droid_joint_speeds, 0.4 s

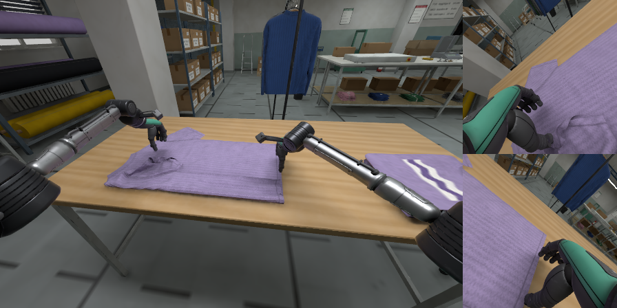R joints 80 20 -68 65 36 -62 47, 730 -94 45, 12 0 -99, 99 -1 12, 76, tips 14 1 124, 21 92 125, 4 92 125, -13 93 122, -28 94 107. L joints 88 40 -62 42 69 -57 -1, 741 406 90, 3 1 -100, -100 0 -3, 56, tips 15 -11 125, 21 -82 125, 4 -82 125, -12 -83 121, -28 -85 109. Torso joints 190. Base. Head 8 24. Camera 178 13 453, 81 13 -57, 14 -99 -3

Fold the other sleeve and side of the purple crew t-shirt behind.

[0.19, -0.23, 0.08, -0.44, 0.20, -0.05, -0.30, 0.21, 0.000, 0.000, 0.000, 0.000, 0.000, 0.000, 0.000, 0.000, 0.000, 0.000, 0.000, 0.000, 0.000, 0.000, 0.000, 0.00, 0.00, 0.00, 0.00, 0.00, 0.00, 0.00, 0.42, 0.000, 0.000, 0.000, 0.000, 0.000, 0.000, 0.000, 0.000, 0.000, 0.000, 0.000, 0.000, 0.000, 0.000, 0.000, 0.000, 0.000, 0.000, 0.000, 0.00, 0.00]
